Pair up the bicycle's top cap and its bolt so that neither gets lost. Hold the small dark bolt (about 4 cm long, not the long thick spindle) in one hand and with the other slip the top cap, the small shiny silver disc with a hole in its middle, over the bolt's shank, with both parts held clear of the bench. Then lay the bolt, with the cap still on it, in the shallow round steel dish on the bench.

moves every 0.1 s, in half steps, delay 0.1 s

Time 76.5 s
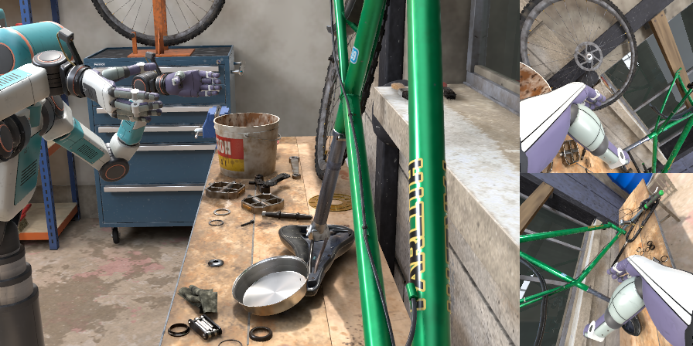C517 R447551566598491518520542411093t515490622i521603619m504605623r487605619l472601598e347570523 L456572703534492406406503466093t515510622i521397619m504395623r487394619l472399598e377646762

hold
Lm500501500
Li498500500m500515501r500508502l500502501
Li496500500m500539494r500536501l501519507
Li495500500m501558477r501558485l504543503
Lm502552466r503562465l509561482
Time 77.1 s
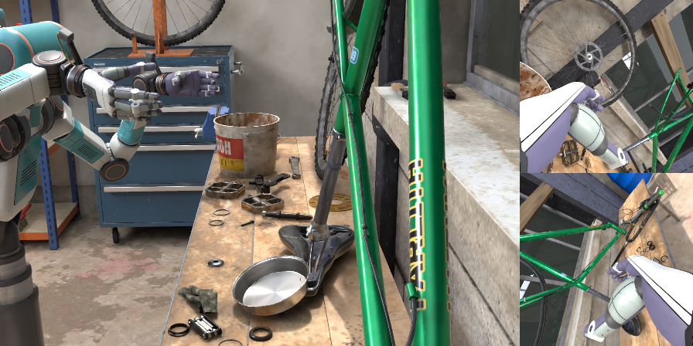C517 R447551566598491518520542411093t515490622i521603619m504605623r487605619l472601598e347570523 L456572703534492406406503466086t515510622i519397619m504421622r487416622l472409603e377646762

Lm502531470r504540462l509549468
Li499500500r503517471l507527470
Lm501503493l503508483
hold
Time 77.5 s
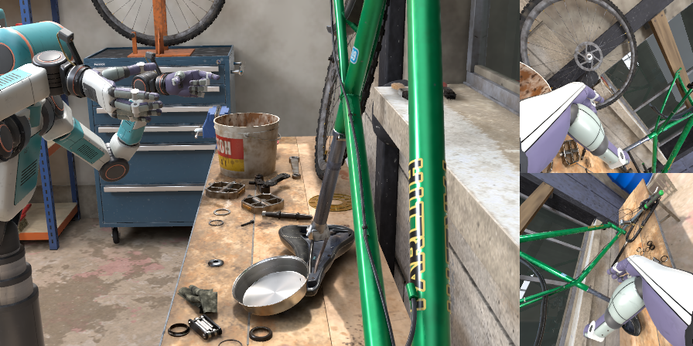C517 R447551566598491518520542411093t515490622i521603619m504605623r487605619l472601598e347570523 L456572703534492406406503466065t515510622i516397619m506463589r491468583l481466575e377646762

Rm500499500 Lr500501497
Ri498500500m500485501r500493502l500498501 Ll501500498
Ri496500500m500461494r500464501l501481507 Ll501500499
Ri495500500m501442477r501442485l504457503
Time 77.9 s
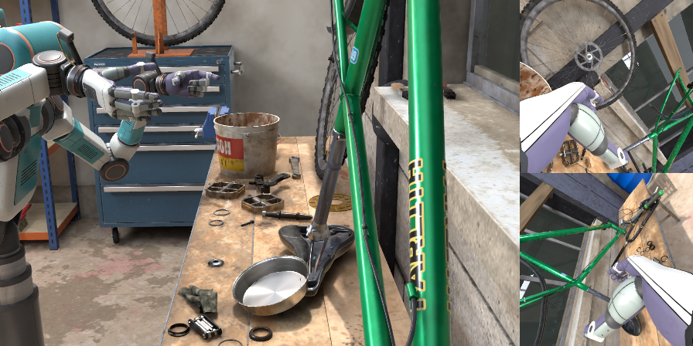C517 R447551566598491518520542411093t515490622i520603619m504597624r487602621l472600599e347570523 L456572703534492406406503466065t515510622i516397619m506463587r491469579l481468571e377646762

Rm502448466r503438464l509439482
Rm502469470r504460461l509451468
Ri499500500m501488483r503483471l507473470
Rm501497493r501497489l503492483
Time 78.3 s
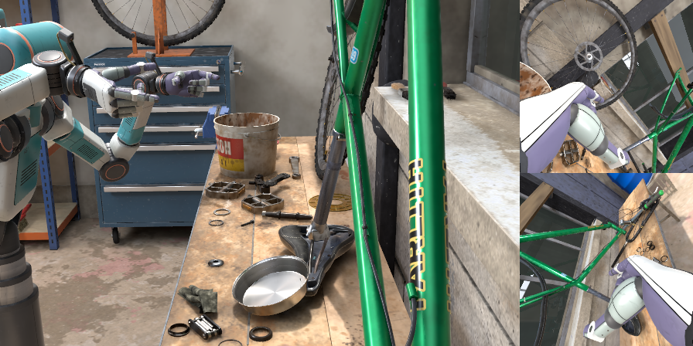C517 R447551566598491518520542411066t515490622i516603619m506538591r491534587l480537582e347570523 L456572703534492406406503466065t515510622i516397619m507463587r491469579l482468571e377646762

Rm500499497r500499495
Rr500499497
R502502502502498500500l501500498
R503508505505496503500l501500499
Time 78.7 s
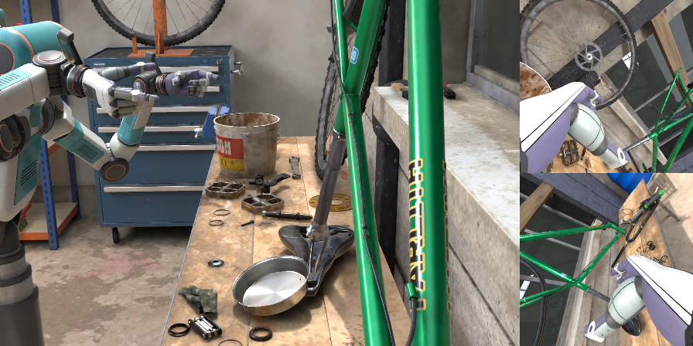C517 R447551566598491518520542411065t515490622i516603619m506537587r491532580l481532572e347570523 L456572703534492406406503466065t515510622i516397619m507463587r491469579l482468571e377646762

R504516509509492506500
R507520514513490509500 L498498500
R509524516514488511500e498504498
R508530520518484512500e496508499
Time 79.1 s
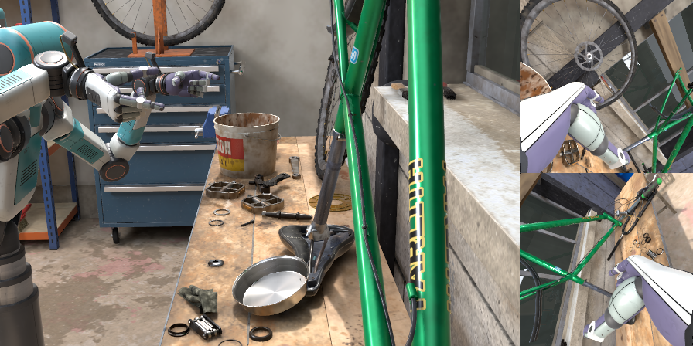C517 R449555569597495524523550416065t515490622i516603619m506537587r491532579l482532571e347572523 L456572703533492406406503466065t515510622i516397619m507463587r491469579l482468571e377646762

R509532526524480513500
R508534532530478514500
R504534540533476517500e500514498
R503530546538476516500e500510498
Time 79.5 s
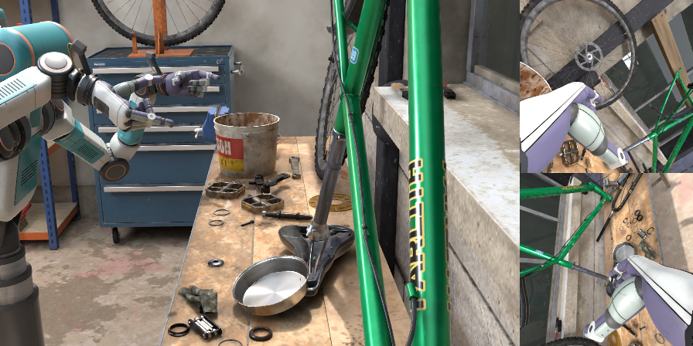C517 R451563576593499538529568432065t515490622i516603619m506537587r491532579l482532571e348575522 L456572703534492406406503466065t515510622i516397619m507463587r491469579l482468571e377646762

R500524549542474515500e502516498
R499522553546472515500e503522496 L500500500
R495510556552472515500e503522496
R492500558558472516500e506520499
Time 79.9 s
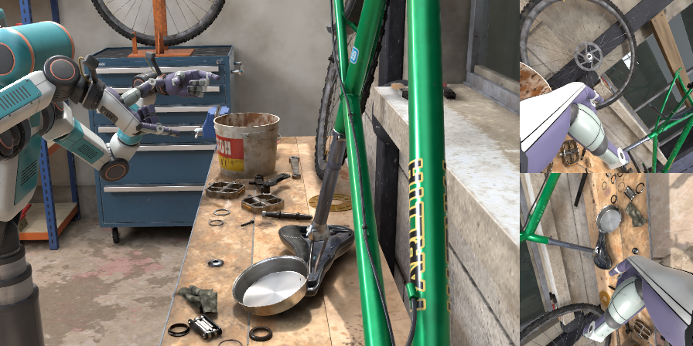C517 R451568588584493554530589465065t515490622i516603619m506537587r491532579l482532571e348577522 L456572703533492406406503466065t515510622i516397619m507463587r491469579l482468571e377646762

R491486555562472515500e509526498
R492474551567474514500e513530498
R493460544573478513500e513528498
R496450532577480514500
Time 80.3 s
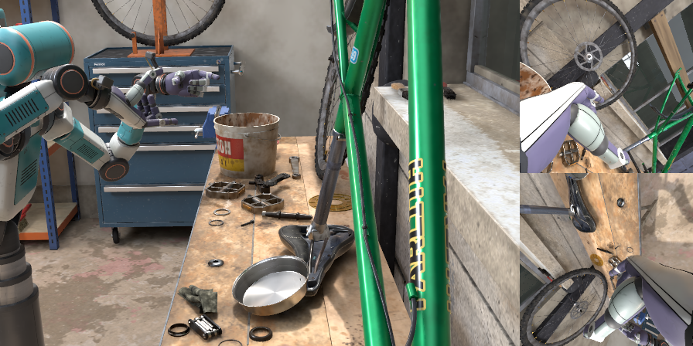C517 R448563600574472561522596517065t515490622i516603619m506537587r491532579l482532571e349582521 L456571703534492406406503466065t515510622i516397619m507463587r491469579l482468571e377646762

R502440519579482514500e512526500 Le502498500
R507434504581488514500e514522503
R515428489589492516500e516530501
R528438471588496520500e522526502
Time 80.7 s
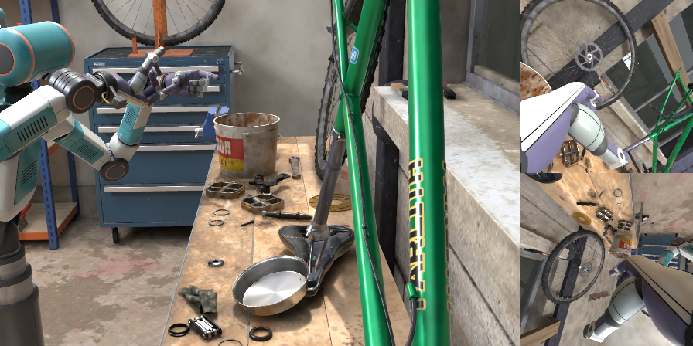C517 R449549602572447544508569572065t515490622i516603619m506537587r491532579l482532571e352587521 L455572703534492406406503466065t515510622i516397619m507463587r491469579l482468571e377646762

R538446453585498523500e520524502
R545456440585502525500e518522502
R554476434581506531500
R561496429578510536500
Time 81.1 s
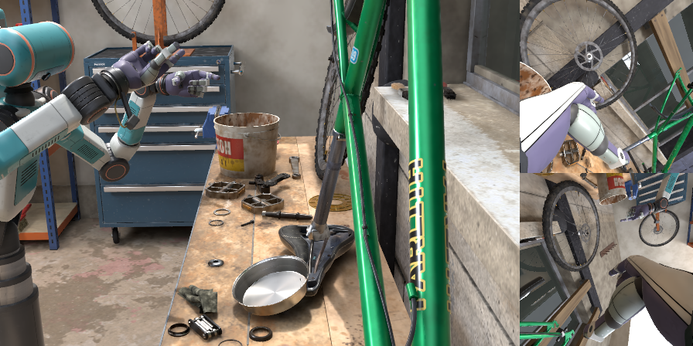C517 R459538589583445506500512599065t515490622i516603619m506537587r491532579l482532571e356592522 L456572703533492406406503466065t515510622i516397619m507463587r491469579l482468571e377646762

R564514427578510538500
R565536434573512541500e527518508
R565556442568512549500e529516508
R559572451561512551500
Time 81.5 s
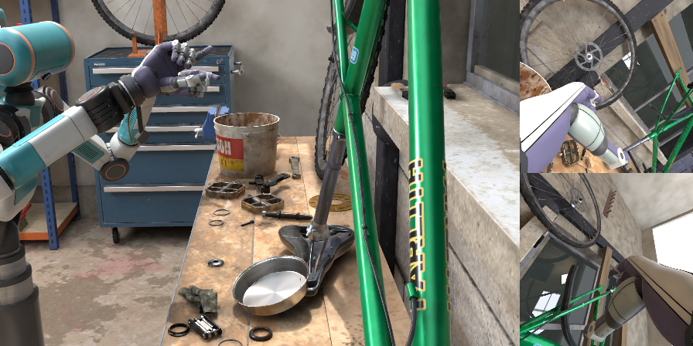C517 R474545573595479476514458590065t515490622i516603619m506537587r491532579l482532571e361596523 L456571703534492406406503466065t515510622i516397619m507463587r491469579l482468571e377646762

R555588462557510552500
R544594476552510554500
R533598490548508555500
R522600500542506555500
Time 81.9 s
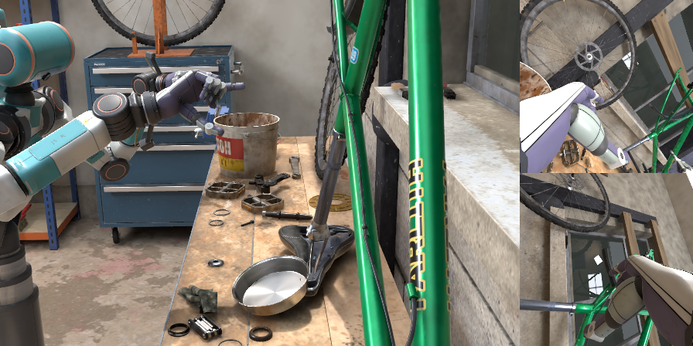C517 R485566566591530470542436564065t515490622i516603619m506537587r491532579l482532571e366598524 L456571703534492406406503466065t515510622i516397619m507463587r491469579l482468571e377646762

R513600509537504557500
R506598509532504555500
R501594504525506556500
R493588503521506557500
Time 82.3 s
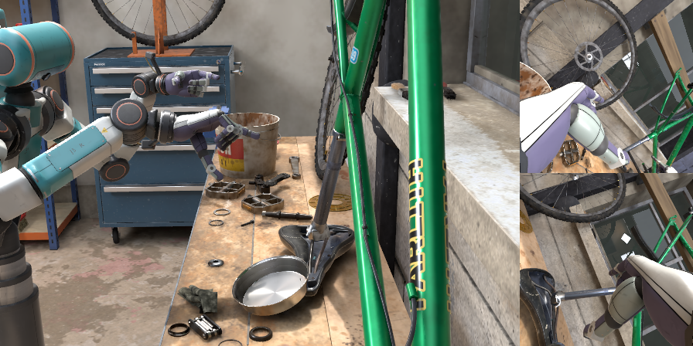C517 R487590567567571481571445545065t515490622i516603619m506537587r491532579l482532571e372600526 L456572703534492406406503466065t515510622i516397619m507463587r491469579l482468571e377646762

R486578507519504555500
R481566512517500548500e526500511
R476556516514498544500e521496508
R472542517510496539500e519498508
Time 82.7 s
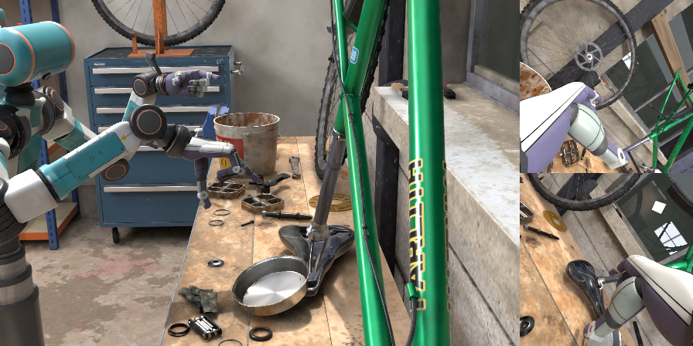C517 R483608570534594492588472538065t515490622i516603619m506537587r491532579l482532571e378601529 L456572703534492406406503466065t515510622i516397619m507463587r491469579l482468571e377646762

R472534517507496534500e522500511
R476526516506496530500e517498508
R481520514507494524500
R485512513505494517500
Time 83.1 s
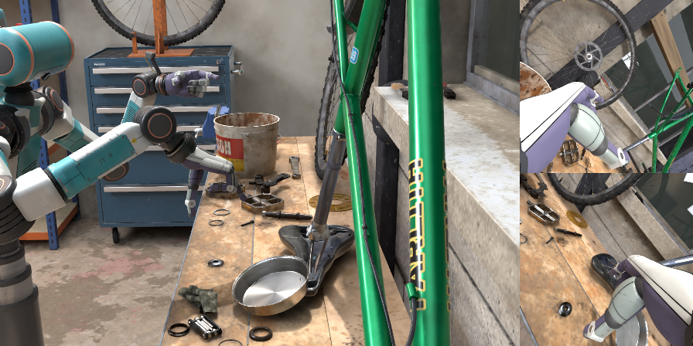C517 R476616573509600498591492540065t515490622i516603619m506537587r491532579l482532571e381601530 L456572703533492406406503466065t515510622i516397619m507463587r491469579l482468571e377646762

R490508508502496513500
R493504505
R496500501502500502500
R496498497
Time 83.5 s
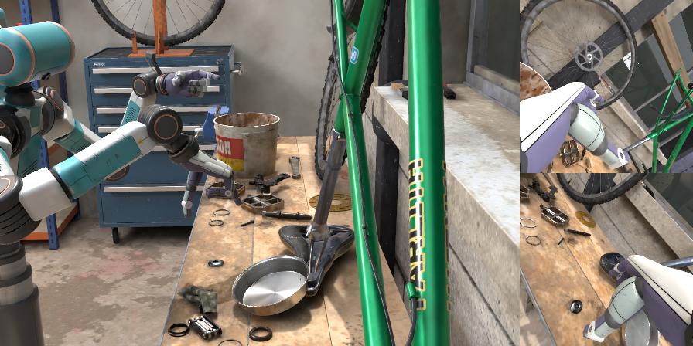C517 R474617575502600500591498542065t515490622i516603619m506537587r491532579l482532571e383601531 L456572703534492406406503466065t515510622i516397619m507463587r491469579l482468571e377646762

hold
hold
R500498500
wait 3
R500498502
hold
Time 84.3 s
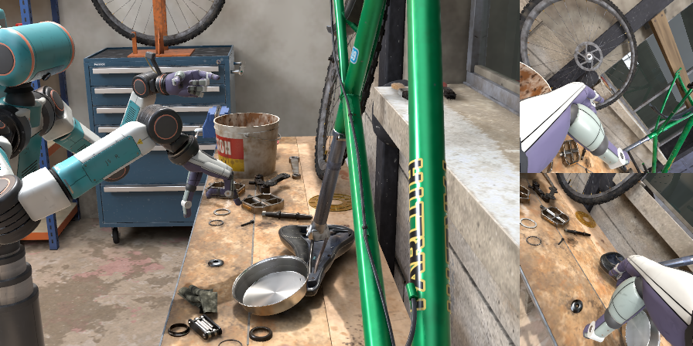C517 R474617575501600501591498542065t515490622i516603619m506537587r491532579l482532571e383601531 L456572703534492406406503466065t515510622i516397619m507463587r491469579l482468571e377646762

hold
R498498500
R498500500t500504500i500497501 L503504495504502499500t500496500i500503501
R498504500t500507500i500494502 L508512483511506496500t500493500i500506502
R500508500t500510500i500491503 L516520471517510495500t500490500i500509503
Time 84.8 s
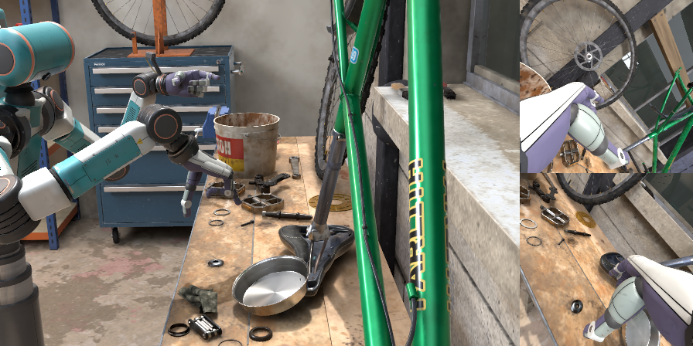C517 R474617575501600501591498542064t515491622i516603619m506537587r491532579l482532571e383601531 L456572703533493406406504467064t515509622i516397619m507463587r491469579l482468571e377646762

R500512500t500511500i499490503 L523530458526514493500t500489500i499510503
R500514500t500510496i499490497 L526536450530518492500t500490496i499510497
R498516500t500511489i499489491 L527536448531518490500t500489489i499511491
R498514500t500510487i501489485 L527536448531518490500t500490487i501511485
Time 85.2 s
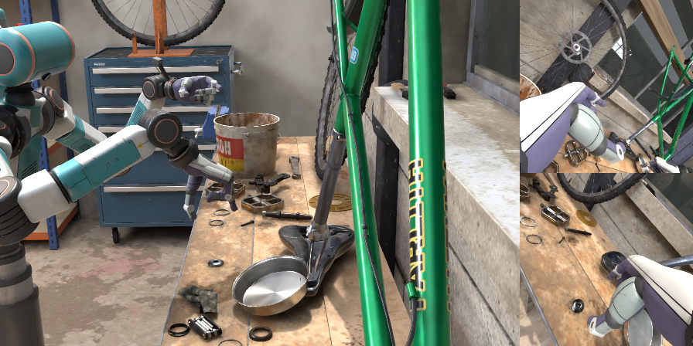C517 R474620575501600501591498542045t515503621i515591622m506537587r491532579l482532571e383602531 L461579694523509403403514479046t515497621i515409622m507463587r491469579l482468571e381642763

R498514500t501509489i502490486 L527536448533518490500t501491489i502510486
R500516500i501497493 L527538448532516492500t501491493i502510492
R498516498t500502498i500500499 L527538446532516492500t501491495i501510497
R498514498t500506498i500495499m500499499r500499498l501500499 L528536444533518490500t501490496i501509499
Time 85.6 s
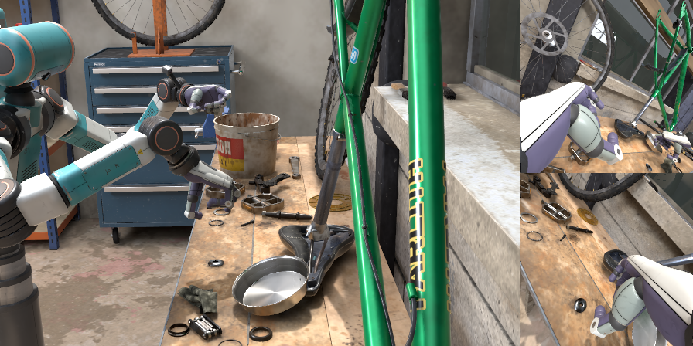C517 R474623575501600501591498542027t516515608i516579606m506537587r491532579l482532571e382603531 L466588682511531406403524496026t516484608i516423606m507463587r491469579l482468571e389638762

R500514500t500502499i500499499m501500500r500500499l501500500 L528536444531518490500t501490497
R500514502t500503499i500497499m501500500 L527536446531518490500t501496499i501505500
R498514502t501509498i501492497m500499497r500499496l501500498 L525538446532518492500t500498500i500503500
R500514500t500500499i500500499m499500500r500500499l500500501 L525538448532516492500t500499500i500502500
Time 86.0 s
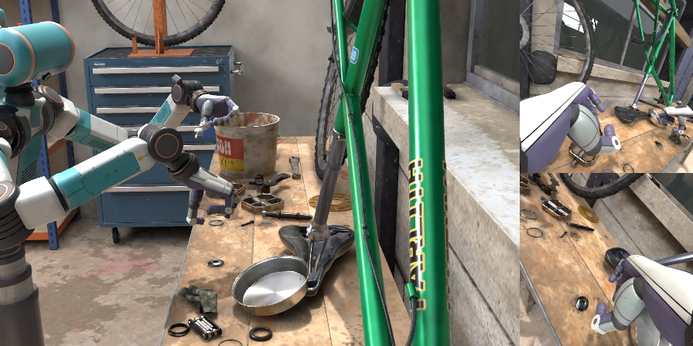C517 R474627575501600501591498542023t516519607i516577606m507536586r491531578l482532570e381604531 L472598670502553415406529517011t517473604i518431605m507463587r491469579l482468571e399633756

R500514500t500498500 L525536448531516490500t500498500
R500514502m500501502r500500501 L525536446531516490500t500500499i500503499r500500499
R500516500 L526538444533516490500t500497498i501506497m500501497r500501497l501500498
R500516500 L526538444533518490500t501500500i500500499m499500500r500500499l501500500
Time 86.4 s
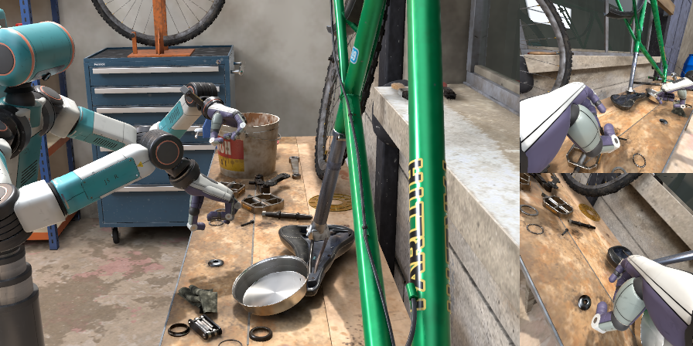C517 R474630575501600501591498542022t516519606i516577605m506536586r491531578l482532570e380605530 L478607659495572430411529536009t517472604i518434605m507463587r491469579l482468571e410628747

R500514500 L526536444531518490500t501499501i500498501
R498512500 L526536444531516490500t500500501m500500501l500500501
R498514500 L526538444533516490500
R500514500 L524540444533518490500
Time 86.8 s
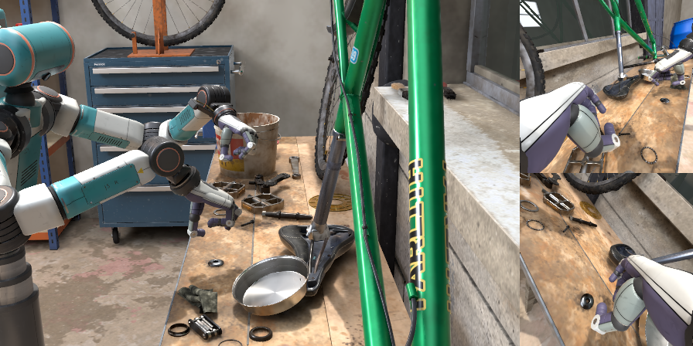C517 R474634575501600501591498542023t516519606i516577605m506536586r491531578l482532570e379606530 L484616647493587451420524554007t518471604i518434605m506463587r491469578l482468570e419622735

R500514500 L523540446531518490500
R498514500 L520542451531516490500
R498514500 L516548460531516490500
R500514502 L510554473530516492500
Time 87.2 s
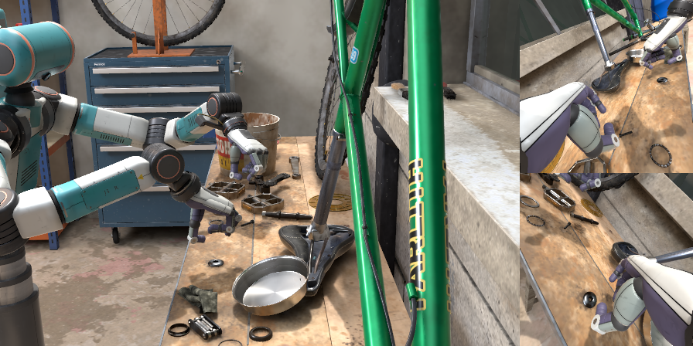C517 R474637575501600501591498542023t516519606i516577605m506536586r491531578l482532570e379607530 L489626636494596474430514569007t517471604i518434605m506464586r491469578l481468570e425616722

R500512502 L505556487528514491500
R500510500 L499548494522512492500
R498508500 L498536498516510493500
L498522498511506496500
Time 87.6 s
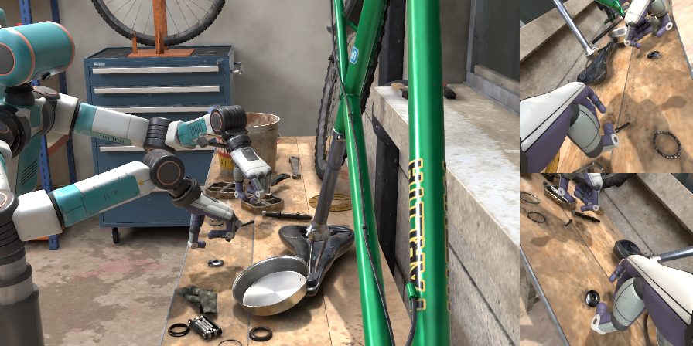C517 R474640575501600501591498542023t516519606i516577605m506536586r491531578l482532570e378607530 L491638633498600495438503579007t517471604i518434605m506464586r491469578l481468570e427615714

L498508500
R498498500
L500498502
L502500502
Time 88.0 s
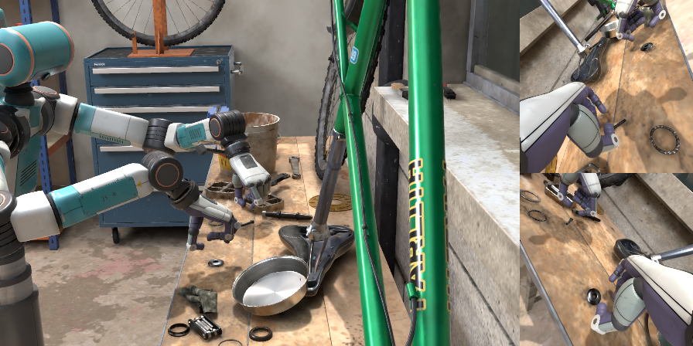C517 R473641575502600501591498542023t516519606i516577605m506536586r491531578l482532570e378608530 L490641632500600500441500581007t517471604i518434605m506464586r491469578l481468570e427615713

hold
L500498502
hold
L498498500
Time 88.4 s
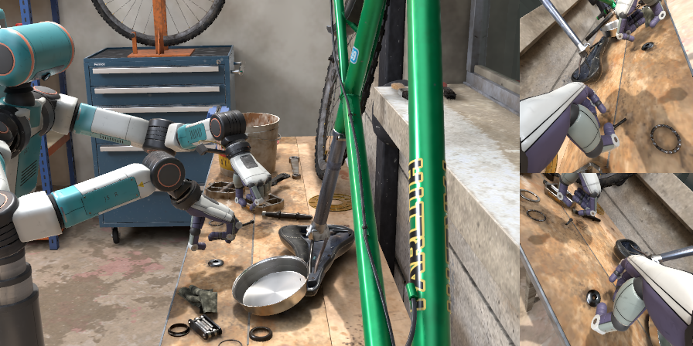C517 R474641575501600501591498542023t516519606i516577605m506536586r491531578l482532570e378608530 L490641633500600500440500580007t517471604i518434605m506464586r491469578l481468570e427615713

R496498499
R496498499
hold
hold
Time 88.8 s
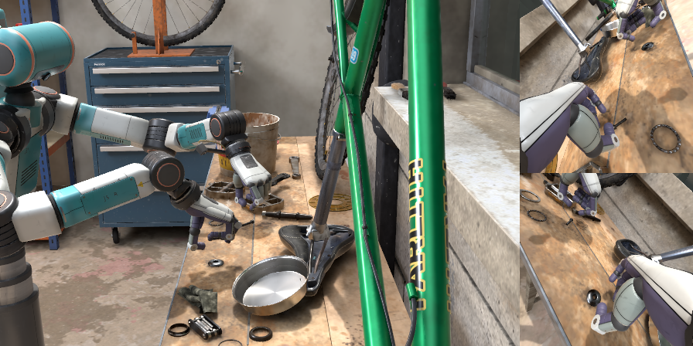C517 R474641575501600501591498542023t516519606i516577605m506536586r491531578l482532570e378608530 L490641633500600500440500580007t517471604i518434605m506464586r491469578l481468570e427615713

R500522500 L500520500500498500500
R502544500 L502542500500496500500
R502544500 L502544500
R500530502 L500532500
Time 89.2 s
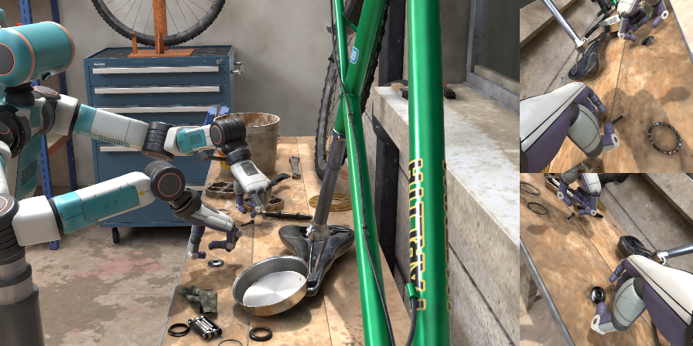C517 R474647575501600501591499542023t516519606i516577605m506536587r491531578l482532570e378609530 L491647633500600500439500579007t517471604i518434605m506464586r491469578l481468570e426617713

R500520502 L498520502
R500516500 L498516502
R500510500 L500510500
L500504500
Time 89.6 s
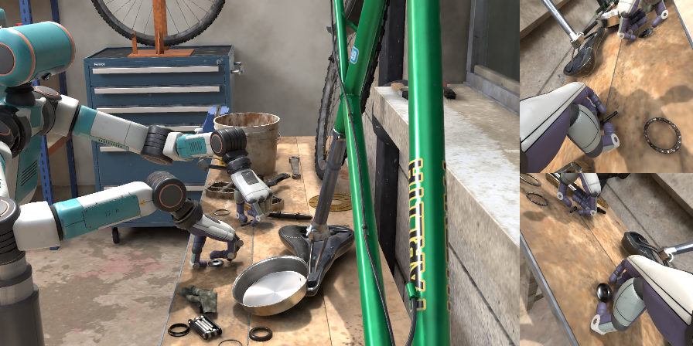C517 R474651575501600501591498542023t516518606i516577605m506536587r491531578l482532570e377611531 L491652633500600500439500579007t517471604i518434605m506464586r491469578l481468570e425620713

R498506502
L500504502
Rt502499500 L498504500
Li499500500
hold
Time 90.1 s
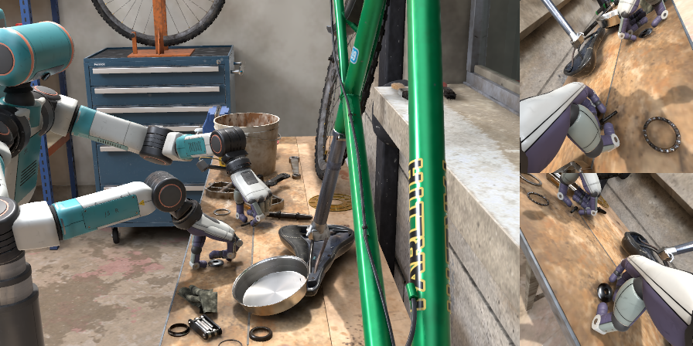C517 R474651575502600501591498542023t515519606i516577605m506536587r491531578l482532570e377611531 L491652633500600500439500579007t517471604i518434605m506464586r491469578l481468570e425620713

R500504500 L500502500i499499501
Rt501501499i500499500 L500500502t500498500i500501501
R500504502t501504498i500495500 Lt500495500i500504500
hold
Rt501504499i501495500 Lt500496500i501505499
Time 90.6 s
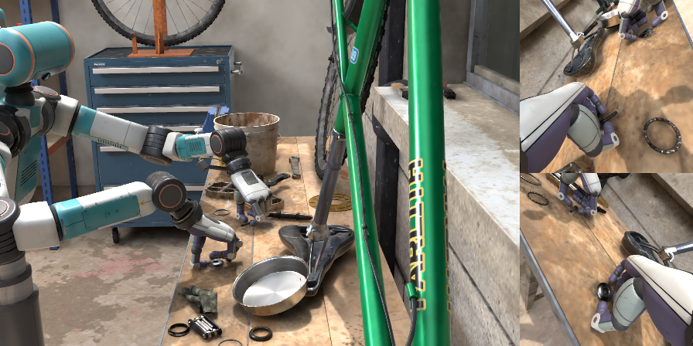C517 R474652575501600501591499542019t517521605i517575605m506536586r491531578l482532570e377611531 L491652633500600500439500579003t517468604i518437605m506464586r491469578l481468570e425620713

Rt501505500i501495501 Li501504500
Ri501496500 Lt500498500i501504500
Ri500496500 Lt500498500i500504499
Rt500502500i500495500 Lt500497500i500505499
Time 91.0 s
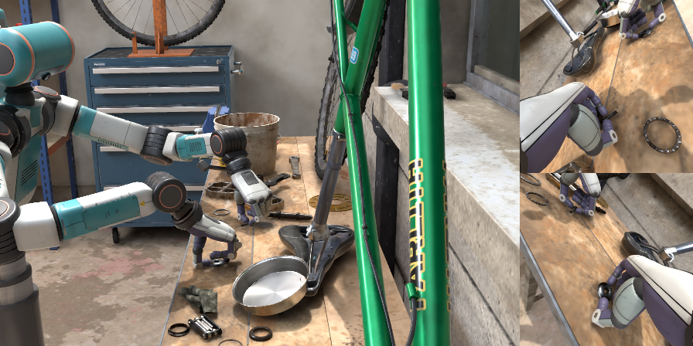C517 R474652575502600501591498542012t518526604i518570605m506536587r491531578l482532570e377611531 L491652633500600500439500579000t517465604i519442604m506464586r491469578l481468570e425620713

Lt500497500i500505499
R498502500t500502500i501496500 Lt500497500i501504499
Rt500499499i500499500 Lt500497500
Rt500502498i500497498m500499497r500499497l501500498 Lt500500499
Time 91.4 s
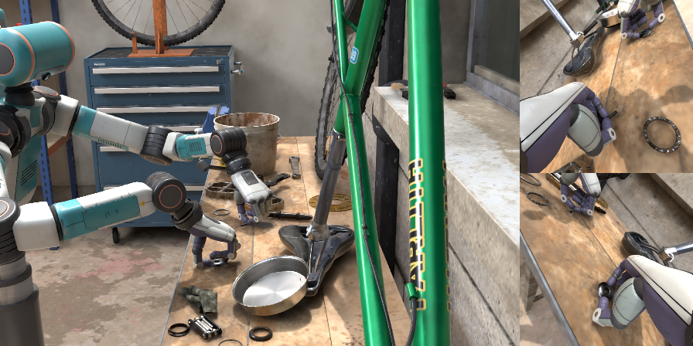C517 R474652575502600501591498542009t517527605i518567605m506536587r491531578l482532570e377611531 L491652633500600500439500579000t517462604i520446603m506464586r491469578l481468570e425620713

Rm500498496r500499496l502499496 Lt501498498i501503498m500501497r500501496l501500497
Rt500504499i500496499m500498496r500499496 Lm500502496l502501496
Rm500498496r500499496l502499496 Lt500496498i500504498m500502496r500501496
Rm500498496r500499496l501499496 Lt500496498m500502496r500501496l502500496
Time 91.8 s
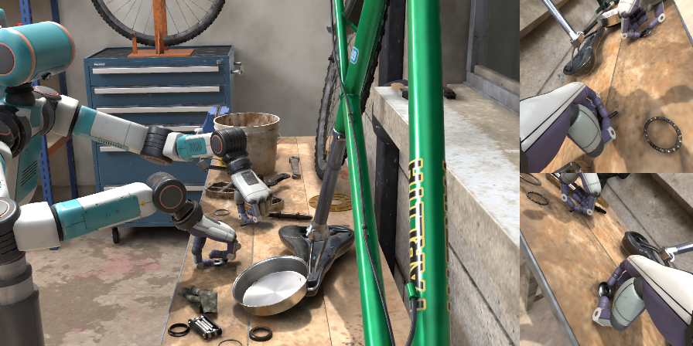C517 R474652575502600501591498542007t517528604i518566604m506535583r492530575l483531567e377611531 L491652633500600500439500579000t518461603i521448602m506465583r492469575l482469567e425620713

Rm500499496r500499496 Lm500502496r500501496l502500496
R500502500m500499496r500499496l501500497 L500500500m500501496r500501496
R500502502m500499496r500499496l501500498 L500500502m500501496r500501496l501501496
R502500502m500499496r500499496l501501498 Lm500501496r500501496l500500497
